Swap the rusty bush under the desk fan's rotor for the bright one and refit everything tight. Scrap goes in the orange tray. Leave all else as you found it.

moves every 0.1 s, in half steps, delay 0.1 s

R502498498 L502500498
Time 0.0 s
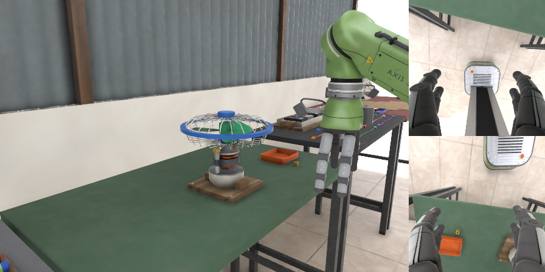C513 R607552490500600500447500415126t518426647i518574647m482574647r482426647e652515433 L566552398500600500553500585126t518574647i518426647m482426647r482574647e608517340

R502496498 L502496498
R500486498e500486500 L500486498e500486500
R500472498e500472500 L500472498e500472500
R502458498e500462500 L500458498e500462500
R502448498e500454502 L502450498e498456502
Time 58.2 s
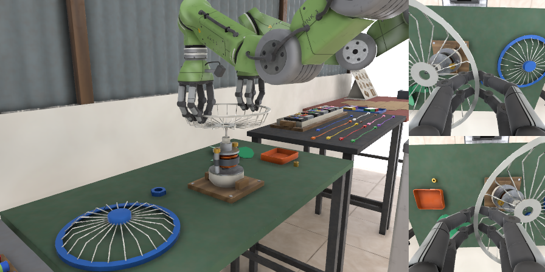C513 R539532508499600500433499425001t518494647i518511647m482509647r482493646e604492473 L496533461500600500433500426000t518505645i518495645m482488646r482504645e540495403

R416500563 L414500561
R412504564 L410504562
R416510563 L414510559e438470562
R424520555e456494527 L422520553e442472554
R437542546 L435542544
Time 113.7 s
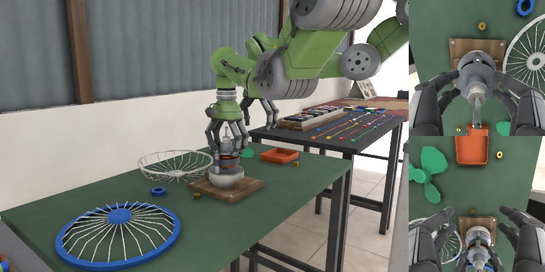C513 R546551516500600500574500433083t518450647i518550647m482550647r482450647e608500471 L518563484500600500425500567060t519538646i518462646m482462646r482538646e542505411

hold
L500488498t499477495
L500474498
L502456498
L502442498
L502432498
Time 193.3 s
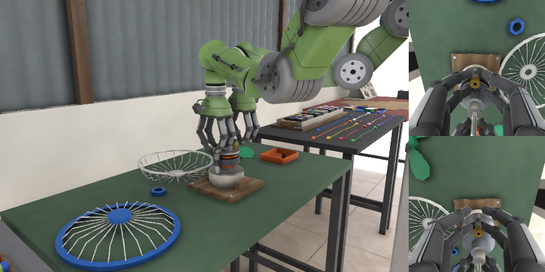C513 R530558499500600500574500433018t518483647i518517647m482516647r482484646e602506472 L509559476500600500426500567018t519517647i518483647m482483647r482516646e542506407

R474498472 L474500472
R482496467 L482500465m500504499
R496498468m500492498 L494500468m500508498
R513500479 L511500479
R526500494m500499500 L526498494m500502500
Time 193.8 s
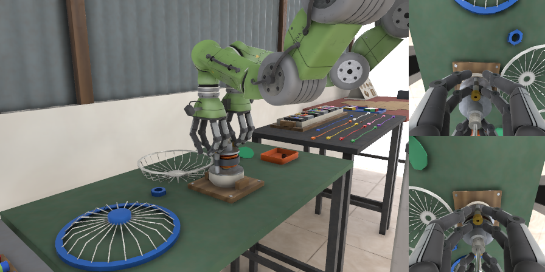C513 R526558493500600500574500433018t518483647i518517647m482517647r482484647e599506471 L505559470500600500426500567018t519517647i518483647m482483647r482516647e543506403

R533498512 L533498510m500499500
R531498522 L531498522m500499500
R523502518 L525500520
Rr500508498 Lr500492498
Rr500509497 Lr500492497
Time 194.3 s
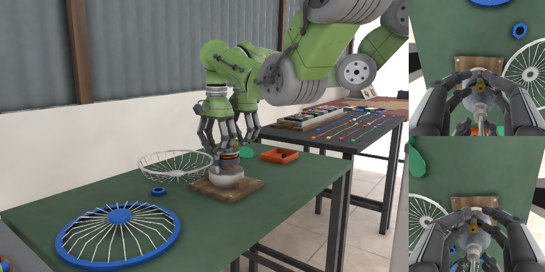C513 R531558496500600500574500433018t518483647i518517647m482517647r482477648e604506470 L511559473500600500426500567018t519517647i518483647m482483646r482521648e543506403

Rr500510497 Lr500493498
R502498498r500510497 L500498498r500493498
R499498508r500511497 L497498508
R495500518r500511497 L495500518r500493498
R485500515 L485498517
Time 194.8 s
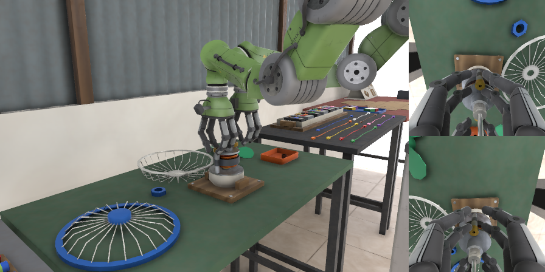C513 R532558497500600500574500433018t518483647i518517647m482517647r482485646e604506471 L511559474500600500426500567018t519517647i518483647m482483646r482515646e543506404

R476498506r500499500 L476498506r500502500
R471498490r500495501 L473498488r500504501
R474498474r500494502 L476500474
R484498467m500494498 L482500467
R496498468m500492498 L492500467m500507499
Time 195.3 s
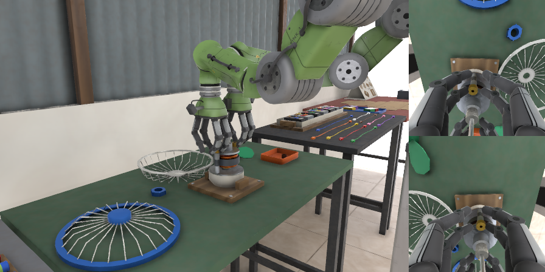C513 R526558496500600500574500433018t518483647i518517647m482523648r482484646e599506472 L506559473500600500426500567018t519517647i518483647m482477648r482516646e542506406

R513500479m500494498 L511500479m500507498
R526498494m500499500 L526498494m500502500
R533498510 L533498510
R531500524 L531498524m500499500
R520502531r500506498 L522500531m500499500
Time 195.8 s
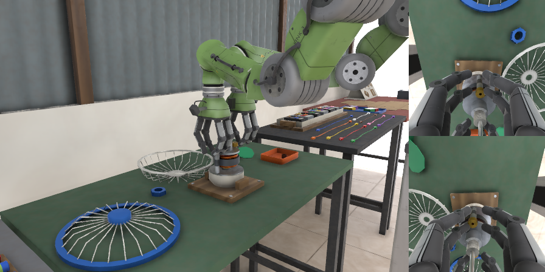C513 R530558495499600500574501433018t518483647i518517647m482516647r482476648e603506471 L509559472500600500426500567018t519517647i518483647m482484647r482523648e543506403

R506500528r500509498 L508500529r500493498
R489498519r500506498 L489498517
R476500504r500501500 L476498504r500499500
R471498486 L471498488
R474498474 L474500474
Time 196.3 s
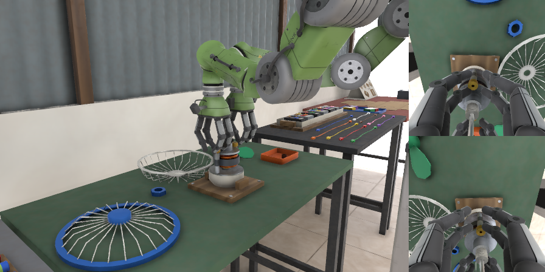C513 R528559499500600500574500433018t518483647i518517647m482519647r482484646e600506472 L508559476500600500426500567018t519517647i518483647m482482647r482516646e542506407

R482498467r500499500 L482500467m500504499
R494498468m500492498e507494492 L494498468m500508498e505504488
R513500479 L511498479m500507498
R528500494m500499500e514502495 L527500492m500502500e511492485
R533498510 L533500510
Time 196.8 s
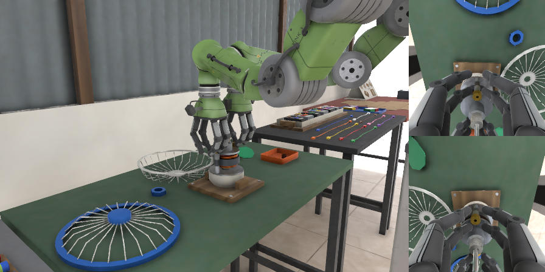C513 R527559492500600500574500433018t518483647i518517647m482516646r482483647e600505471 L506559469500600500426500567018t519517647i518483647m482484646r482517646e543507403

R531498522m500501500 L531498524m500499500
R522502529r500505499 L522500529m500499500
R508502531r500509498 L508500529r500493498
R489500519 L489498519
R474498504r500502500 L474498504r500499500
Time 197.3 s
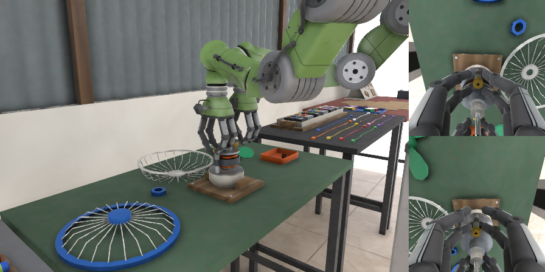C513 R531559499500600500574500433018t518483647i518517647m482517647r482483647e603506471 L511559476500600500426500567018t519517647i518483647m482483646r482517646e543505405

R469498486r500499500 L469500486
R474498474 L474500474
R482496467 L482500467
R496498468m500492498 L494498468m500508498
R513500479 L511498479m500507498
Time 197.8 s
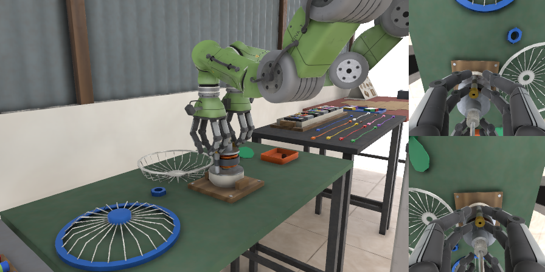C513 R526558494500600500574500433018t518483647i518517647m482519647r482483646e598505472 L505559471500600500426500567018t519517647i518483647m482480647r482517647e542505405

R526500494m500498500 L528500494m500502500
R533498510m500501500 L533500510
R531498524m500501500 L531498524
R522502531r500505499 L522500529m500499500
R508502529r500508498 L508500529r500492498
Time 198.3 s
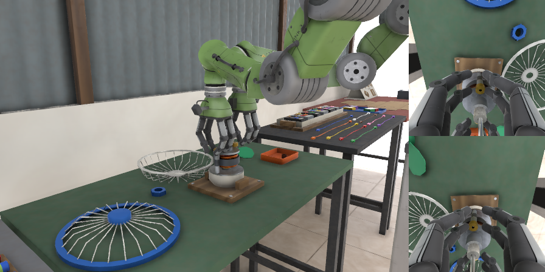C513 R531558496500600500574500433018t518483647i518517647m482517646r482479647e604506471 L510559473500600500426500567018t519517647i518483647m482484647r482520647e543506404

R489498517r500506499 L489498519
R474498504r500502500 L474498504r500499500
R469500488r500499500 L469500486
R474498474r500499500 L474500474r500501500
R482496467m500494499 L482500467m500505499
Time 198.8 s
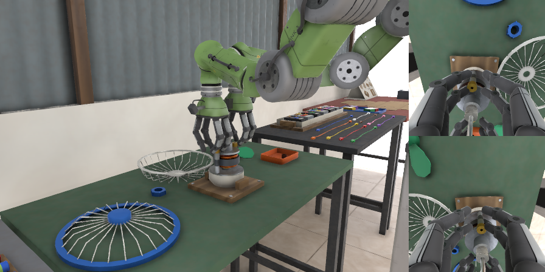C513 R527559498500600500574500433018t518483647i518517647m482523648r482484647e600505472 L507559475501600500426500567018t519517647i518483647m482477648r482516647e541505407

R496498468m500492498 L494498468m500508498
R513500479m500494499 L513498479m500507498
R528500494m500499500 L528500494m500502500
R533498510 L533500510m500499500
R531498522 L531498522
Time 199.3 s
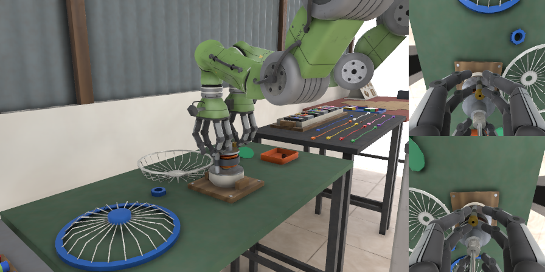C513 R528558492499600500574500433018t518483647i518517647m482516646r482480647e602506471 L508559469500600500426500567018t519517647i518483647m482484646r482520647e544506402

R523502518m500501500 L523500518
Rr500509498 L514500507r500492498
Rr500509498 Lr500491498
Rr500509498 Lr500492498
R502500498r500509497 L500498498r500493498
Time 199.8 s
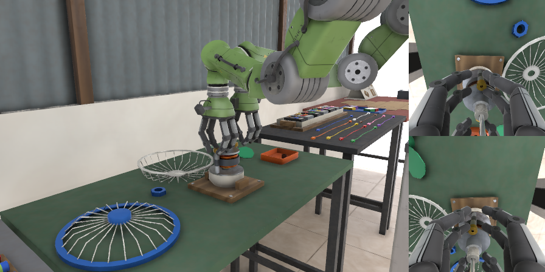C513 R532558496499600500574500433018t518483647i518517647m482517646r482479648e604506470 L511559473500600500426500567018t519517647i518483647m482483646r482519647e544506403

R499500510r500510497 L497498508r500493498
R497500520r500510497 L495498520r500493498
R485498515 L485498517
R476498504r500499500 L476500504r500502500
R473498488r500496501 L473500488r500504501
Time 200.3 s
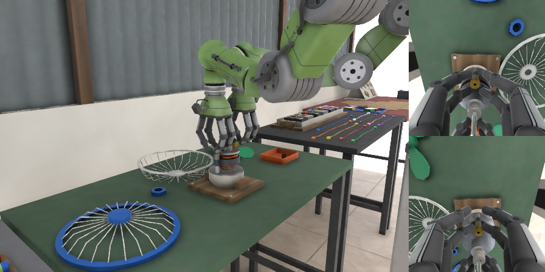C513 R530558499500600500574500433018t518483647i518517647m482517646r482488645e602505472 L509559476500600500426500567018t519517647i518483647m482483646r482513645e542505407

R473498476r500495502 L475498476m500501500
R482498467m500495499 L482500467
R494498468m500492499 L492500465m500508499
R511500479m500494499 L511500479m500507498
R527498492m500499500 L526498494m500502499
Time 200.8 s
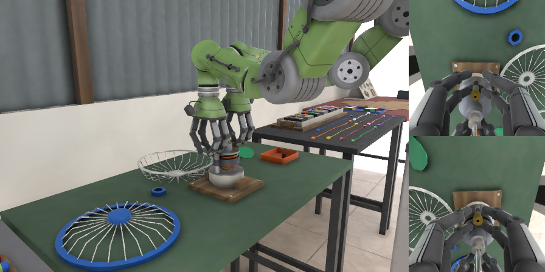C513 R526558493500600500574500433018t518483647i518517647m482517647r482484647e599505471 L505559470500600500426500567018t519517647i518483647m482483647r482516646e542505403

R533498510 L533498510
R531500524 L531498524m500499501
R522504531 L522500531m500499501
R510504531r500508498 L510500531r500492498
R491498519r500507498 L491498519
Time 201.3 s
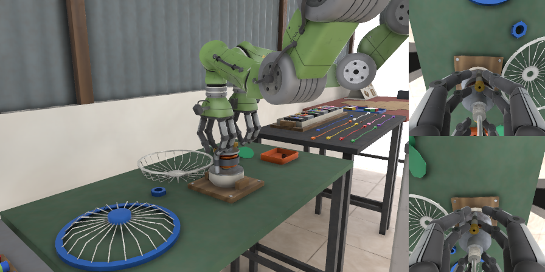C513 R531559497500600500574500433018t518483647i518517647m482517647r482481648e604506471 L511559474500600500426500567018t519517647i518483647m482483647r482519647e543506404

R474498504r500502499 L474498504r500499500
R469498486r500499500 L469500486
R474498474 L474500474
R482498467 L480500465
R494498468m500492498 L492500465m500508498
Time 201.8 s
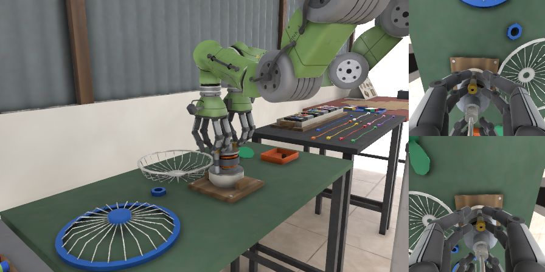C513 R526559496500600500574500433018t518483647i518517647m482523648r482483646e599505472 L506559473500600500426500567018t519517647i518483647m482477648r482517647e541505406

R511498479 L511500479m500507498
R527498492m500499499 L527498492m500502499
R533500510 L533498510
R533500524m500501500 L533498524m500499500
R524504534r500504499 L522500531
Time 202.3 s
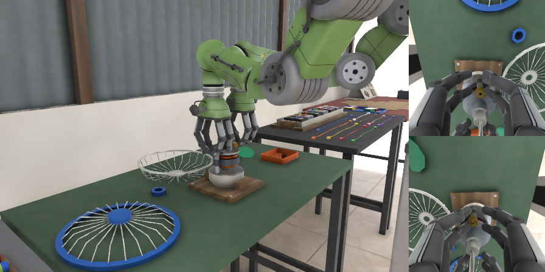C513 R529558493499600500574501433018t518483647i518517647m482517646r482478648e603506470 L509559470500600500425499567018t519517647i518483647m482484646r482523648e544506402

R510504533r500508498 L508500531r500492498
R489500519r500507499 L489498519
R474498504r500502500 L476498504r500499500
R471498486r500499500 L471500486
R474498472 L474498474
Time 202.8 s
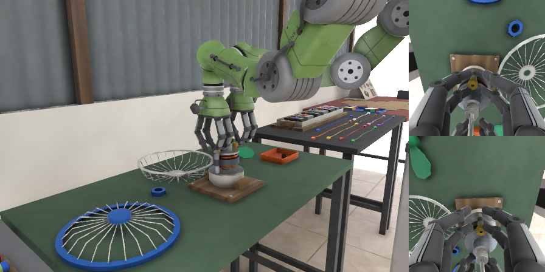C513 R528559499500600500574500433018t518483647i518517647m482520647r482485646e600505472 L508559476500600500426500567018t519517647i518483647m482482647r482516647e542505407

R482498467m500494499 L480500465
R494498468m500491498 L492500465m500508498
R513498479m500493498 L511500479m500507499
R527498492m500499500 L526498494m500502500
R533498510 L533498510
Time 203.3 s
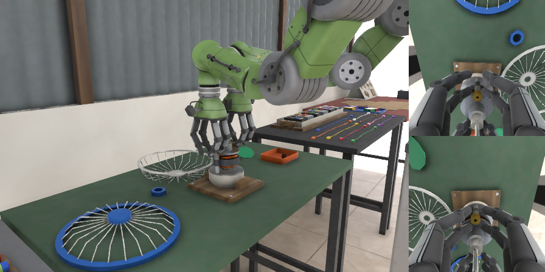C513 R528558492500600500574500433018t518483647i518517647m482515646r482483646e602506471 L507559469500600500426500567018t519517647i518483647m482484647r482518647e544506402

R531500524 L531498524m500499500
R522504531m500501500 L522500531r500495498
R510506531r500507499 L508500529m500499500r500492498
R489500519r500506499 L489498517
R474498504r500502500 L474498504r500499500
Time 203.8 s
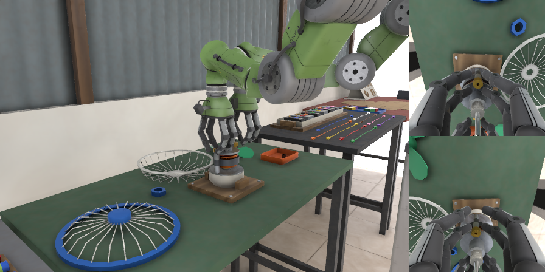C513 R531559499500600500574500433018t518483647i518517647m482517647r482483646e603506471 L511559476500600500426500567018t519517647i518483647m482483647r482517647e543506405

R471498486 L471500486
R474498472r500499500 L474500474r500501500
R482498467r500499500 L482500467
R492498469m500492498 L492500467m500508498
R499498480m500494499 L499500480m500507498
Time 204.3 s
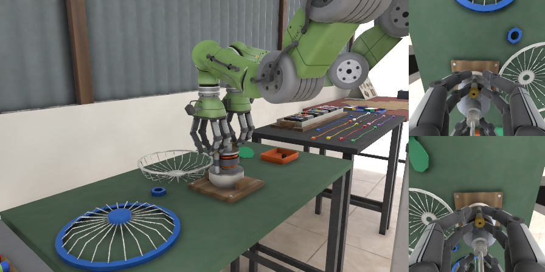C513 R526559494500600500574500433018t518483647i518517647m482519647r482483646e599505472 L505559471500600500426500567018t519517647i518483647m482481647r482517646e542506405

Rm500499500 L503498492m500502499
hold
Lm500499501
hold
hold
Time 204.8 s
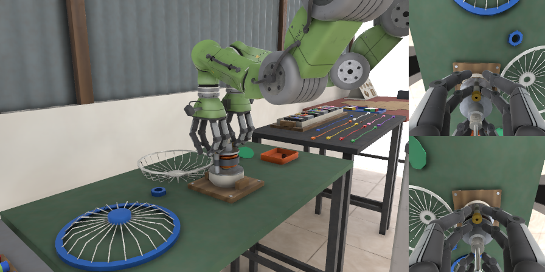C513 R526558493500600500574500433018t518483647i518517647m482516647r482483646e599506471 L505559469500600500426500567018t519517647i518483647m482484646r482517646e543506403

R502478498 L500480498
R500456496500498500500t500497500i500503500m500503500r500497500 L496462496t500503500i500497500m500497500r500503500
R497434492500492500500t500495500i500505500m500506500r500495500 L479462483t500505500i500495500m500495500r500505500
R491422483500484500500m500505500 L458472467r500505500
R482430471500472500500 L443478456
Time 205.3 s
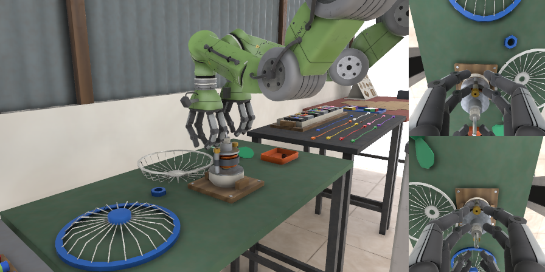C513 R525548492499600500577501436025t518479647i518520647m482520647r482480646e598503471 L502552467500600500426500567025t519521647i518480647m482480647r482520646e542504403

R474446460500462498500 L433482448
R465470450500450498500 L429484445
R460492439500440500500 L429484445
R460510441500440500500 L429484447
R465526448500446500500 L435484452
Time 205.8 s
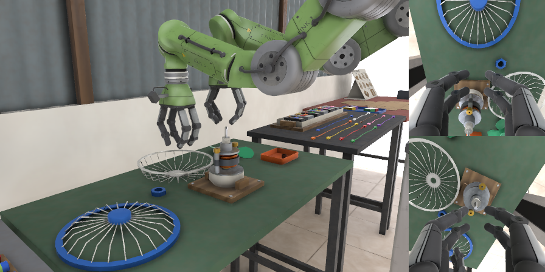C513 R515539477500600501598500480028t518478647i518522647m482522647r482478646e589496470 L481548452501600501426500567028t519522647i518478647m482478647r482522647e538501402

R476546460500460502500 L462488469
R486558475498474502500 L489494489
R495548490
R502528496
R504512500500500502500
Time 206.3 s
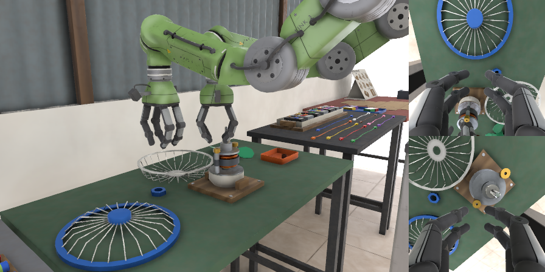C513 R511550471501600500600499502028t518478647i518522647m482522647r482478646e586499468 L475546448500600500426500567028t519522647i518478647m482478647r482522647e536500403

R502506500
R502502500
L502500498
hold
hold
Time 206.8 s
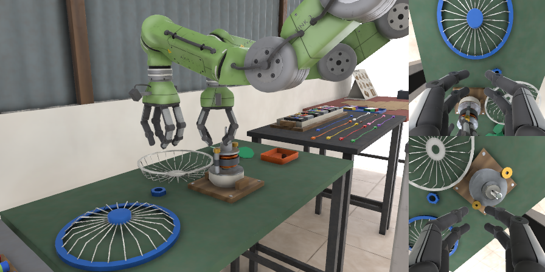C513 R511552471500600500600500502028t518478647i518522647m482522647r482478646e587500468 L476546448500600500426500567028t519522647i518478647m482478647r482522647e536500403

hold
hold
L504498502
R504500500
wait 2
R502498500
hold
R502508500
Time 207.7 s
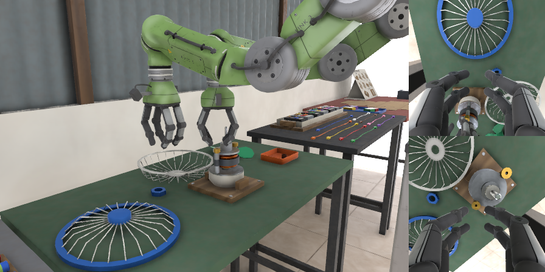C513 R511552471500600500600500502028t518478647i518522647m482522647r482478646e587500468 L476546448500600500426500567028t519522647i518478647m482478647r482522647e536500403

R502528500
R502532502
R502522502
R502512500t500505500i500495500m500495500r500505500
R502506498
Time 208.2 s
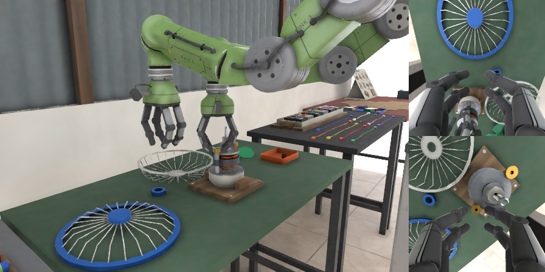C513 R511557472500600500600500502028t518478647i518522647m482522647r482478646e588502468 L476546448500600500426500567028t519522647i518478647m482478647r482522647e536500403

R502502498t500505500i500495500m500495500r500505500
Rt500505500i500495500m500495500r500505500
R502500500t500501500i500495500m500495500r500505500
Ri500498500m500495500r500505500
Ri500500499m500495500r500505500
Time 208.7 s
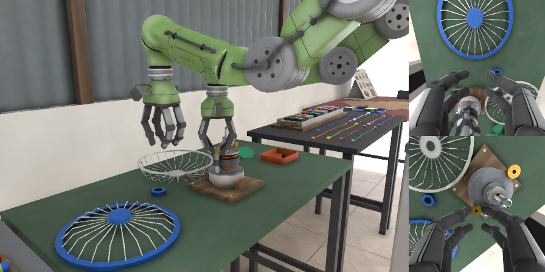C513 R511558472500600500600500502016t518484647i518516647m482515647r482485647e588502468 L476546448500600500426500567028t519522647i518478647m482478647r482522647e536500403

Rm500495500r500505500
Rm500495500r500505500
Rm500494500r500505500
Rt500502499m500499499r500501499
Rt500516493i500479491m500480489r500520489
